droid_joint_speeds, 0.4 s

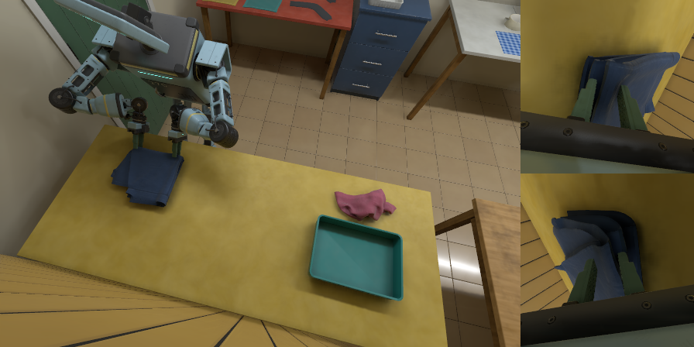R joints 106 25 -113 140 22 -102 27, 396 -87 60, 72 2 -69, -69 0 -72, 30. L joints 108 29 -116 143 22 -102 30, 389 119 56, 71 2 -70, 70 1 71, 30. Torso joints 406. Base. Camera 946 675 1126, -46 -10 -88, -25 97 3

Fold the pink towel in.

[0.01, 0.07, 0.24, 0.03, 0.49, 0.12, -0.11, 0.72, 0.03, 0.10, 0.25, 0.03, 0.54, 0.19, -0.12, 0.73, 0.000, 0.000, 0.000, 0.000]
